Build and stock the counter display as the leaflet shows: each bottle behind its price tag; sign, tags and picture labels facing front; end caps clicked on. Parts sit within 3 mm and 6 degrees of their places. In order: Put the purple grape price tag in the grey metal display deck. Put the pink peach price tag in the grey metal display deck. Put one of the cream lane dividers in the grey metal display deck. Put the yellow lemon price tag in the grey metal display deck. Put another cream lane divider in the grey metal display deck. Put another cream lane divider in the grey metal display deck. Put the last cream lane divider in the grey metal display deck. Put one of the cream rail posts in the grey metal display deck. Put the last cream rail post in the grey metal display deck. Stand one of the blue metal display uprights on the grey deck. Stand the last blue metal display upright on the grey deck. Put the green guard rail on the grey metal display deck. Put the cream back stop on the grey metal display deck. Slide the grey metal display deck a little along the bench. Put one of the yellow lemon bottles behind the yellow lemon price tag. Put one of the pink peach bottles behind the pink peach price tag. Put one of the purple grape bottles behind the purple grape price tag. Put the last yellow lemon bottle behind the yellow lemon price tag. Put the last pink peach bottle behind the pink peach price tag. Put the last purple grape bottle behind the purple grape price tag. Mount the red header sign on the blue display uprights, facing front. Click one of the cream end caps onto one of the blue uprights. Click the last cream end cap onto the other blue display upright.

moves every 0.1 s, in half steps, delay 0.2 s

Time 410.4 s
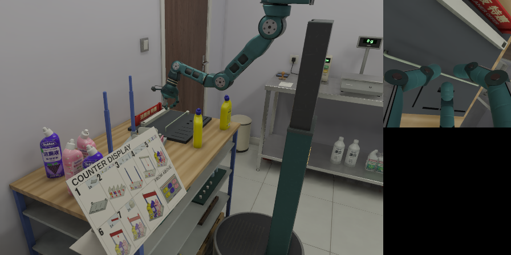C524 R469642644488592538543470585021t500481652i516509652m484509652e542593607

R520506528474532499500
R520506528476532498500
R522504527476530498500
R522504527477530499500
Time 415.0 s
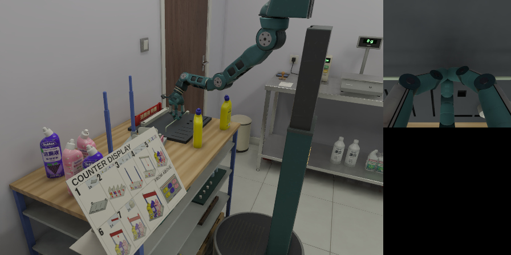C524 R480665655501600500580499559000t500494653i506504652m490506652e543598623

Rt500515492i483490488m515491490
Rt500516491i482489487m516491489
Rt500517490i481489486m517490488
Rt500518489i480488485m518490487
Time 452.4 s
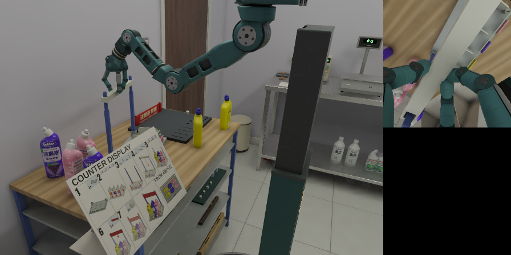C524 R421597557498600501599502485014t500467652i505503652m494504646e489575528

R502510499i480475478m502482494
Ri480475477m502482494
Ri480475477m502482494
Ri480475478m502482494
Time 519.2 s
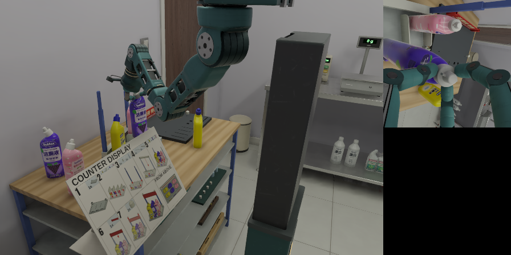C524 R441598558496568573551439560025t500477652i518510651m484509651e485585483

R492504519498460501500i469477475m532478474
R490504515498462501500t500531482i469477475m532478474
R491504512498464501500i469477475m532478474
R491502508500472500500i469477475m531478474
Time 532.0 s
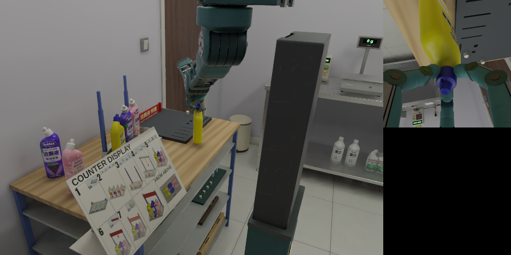C524 R511622591511582556444459572022t500481652i516509652m482510652e508569507

R472474484502462499500
R470476485500462500500
R472478484500462500500
R472478484500460500500
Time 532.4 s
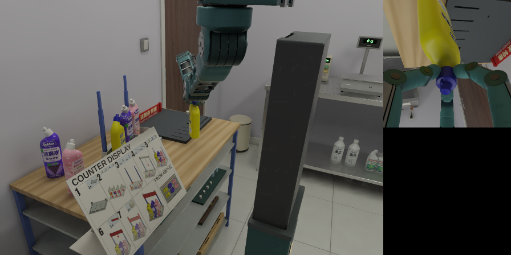C524 R506615589498582557429459557022t500481651i516509652m482510652e508574503

R471478483502460499500
R470478481502460499500
R470480481500462500500
R470480481500462500500
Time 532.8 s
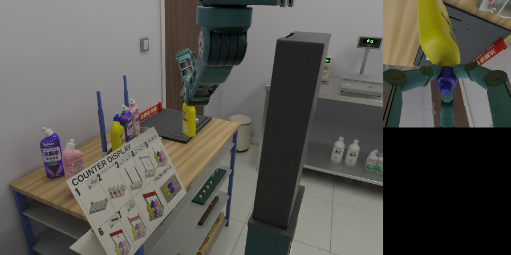C524 R499612586482583554416459535022t500481651i516509652m482510652e508578500

R470480481501462502500
R470480481501460502500
R470478481500460500500
R469480479500460500500
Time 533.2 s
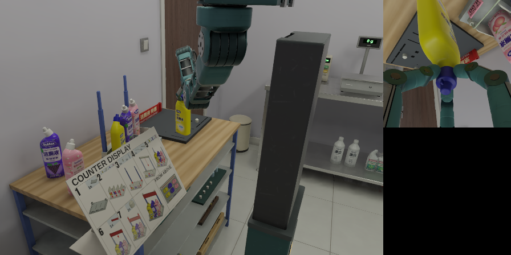C524 R492608582468583547410459511022t500481651i516509652m482510652e508581498

R469480479500462500500
R469480479501462502500
R469478479501460502500
R469478476500460500500
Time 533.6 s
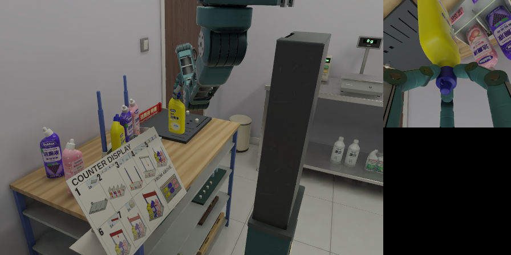C524 R485605578457583535410459486022t500481651i516509652m482510652e508581498

R468478477500462500500
R468478477501462502500
R468478477501460502500
R468478477501460502500
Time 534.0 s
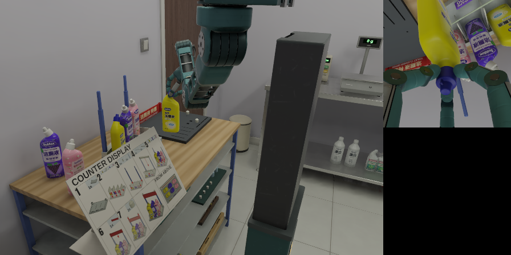C524 R478601573448583522418459461022t500481651i516509652m482510652e507580498

R468480477500462500500
R468480477500462500500t500528483i465480472m536479471
R468478477500462500500
R467478476501460502500
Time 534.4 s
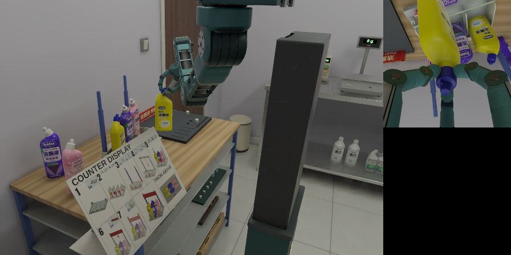C524 R471598569444583507432459440022t500481651i516509652m482510652e506578500

R466478474501460502500
R467478473500460500500
R468478475500462500500
R467478476498462501500
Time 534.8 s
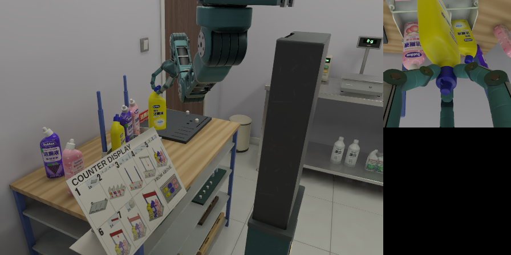C524 R464594563444583491452459423022t500481651i516509652m482510652e503575501

R466476474501462502500
R465478472501462502500
R466478471501460502500
R465478472500460500500
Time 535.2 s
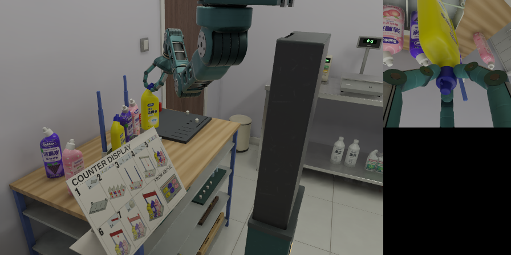C524 R457590558449583476474459413022t500481651i516509652m482510652e500571503

R465478472500462500500
R465478472500462500500
R466476471499462503500
R466476471499462503500
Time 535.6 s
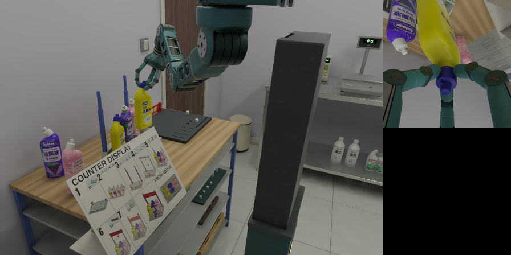C524 R449587552458583463500459409022t500481651i516509652m482510652e495566505

R466478471501462502500
R467478473500464500500
R471482475500470500500
R480484482501478502500
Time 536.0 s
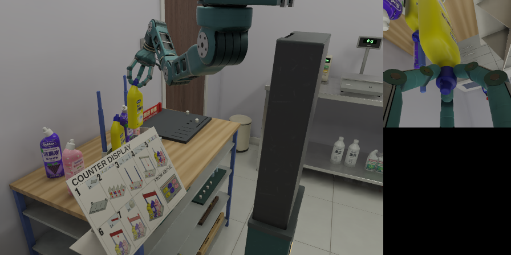C524 R442583546469582452525459412022t500481651i516509652m482510652e490561506

R490490487501486502500
hold
hold
hold
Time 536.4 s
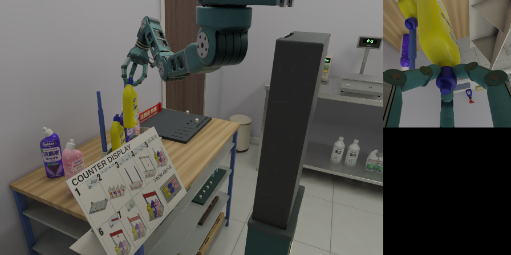C524 R439581543476582449537459417022t500481651i516509652m482510652e486557506

hold
hold
hold
hold
hold
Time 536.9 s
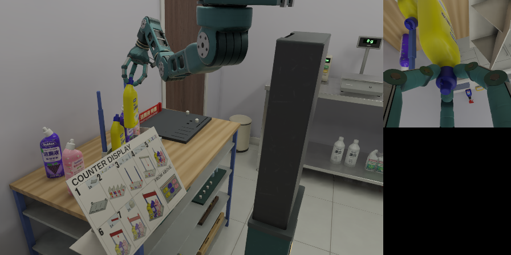C524 R439581543476582449537459417022t500481651i516509652m482510652e486557506

R502500499
R502512499e498512501
R502528499i464481472e498528501
R502542499i464481472e500542500
R500548500i464481472e500546500
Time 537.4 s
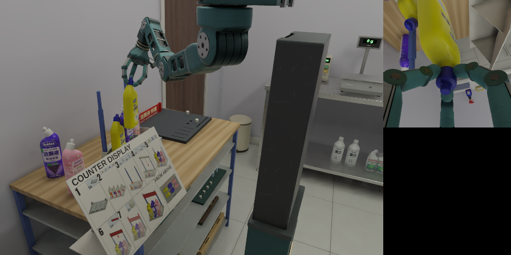C524 R439582543476582449537459417022t500481651i516509652m482510652e486558505

R500548500i464481472e500546500
R502540499i464481472e498542501
R503538498i464481472e498540501
R502534499i464481472e498538501
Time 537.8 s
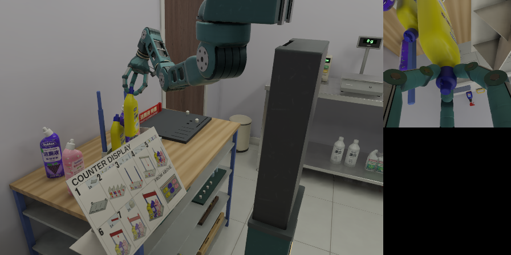C524 R439592543476582449537459417022t500481651i516509652m482510652e486567505

R502538499i464481473e498540501
R502538499i464481473e498540501
R502530499i464481472e499534503
R500514500i464481472e498522504
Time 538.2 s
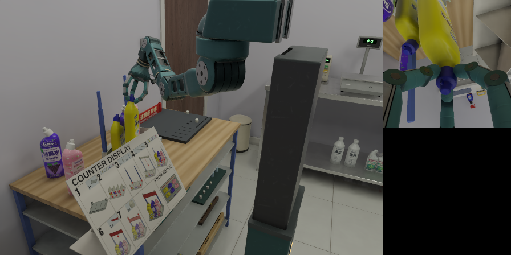C524 R439601543476582449537459417022t500481651i516509652m482510652e486576505

Ri464481472
R502496499500500500500i464481472m536479470
Ri464481472
Ri464481472
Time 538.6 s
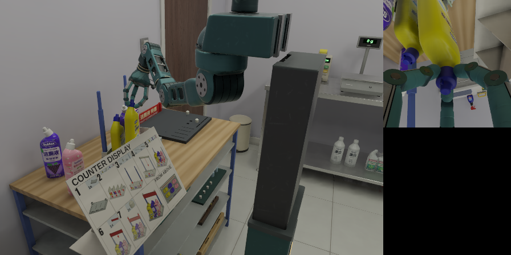C524 R439605543476582449537459417022t500481651i516509652m482510652e486582506

Ri464481472
Ri464481472
R497500499501500497500i464481472
R495504499501498495500i464481472
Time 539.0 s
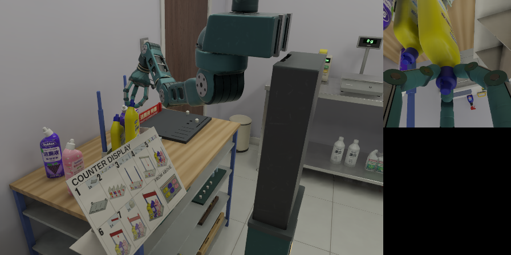C524 R439605543476582449537459417022t500481651i516509652m482510652e486581506

R488516500i464481472
R482534501501498497500i464481472
R487550501i464481472
R494562501i464481472
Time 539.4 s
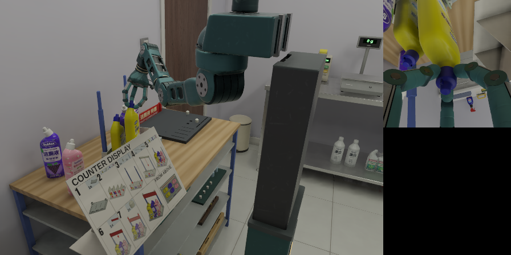C524 R438606543478583449537458417022t500481651i516509652m482510652e484581505

R500558500i464481472
R502544499i464481472
R502524499i464481472
Ri464481472
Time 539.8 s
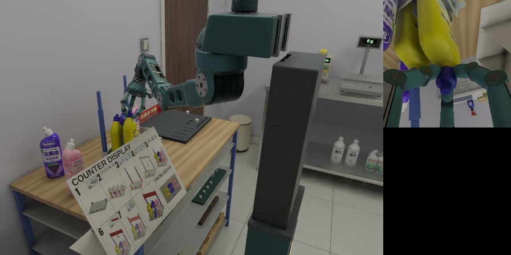C524 R436619543480583449537458417022t500481651i516509652m482510652e484585503

Ri464481472
Ri464481472
Ri464481472
Ri464482472
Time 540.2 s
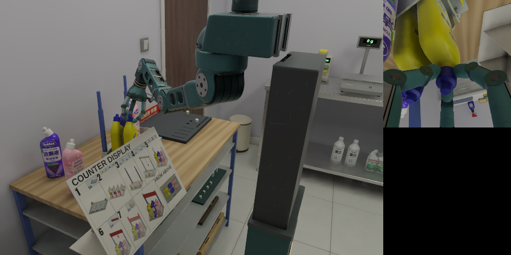C524 R436623543480583449537458417022t500481651i516509652m482510652e485586503

R502498499i464482472
R502500499i464482472
R502502499i464482472
Ri464482472
R502502499t500526485i467483476m533480474
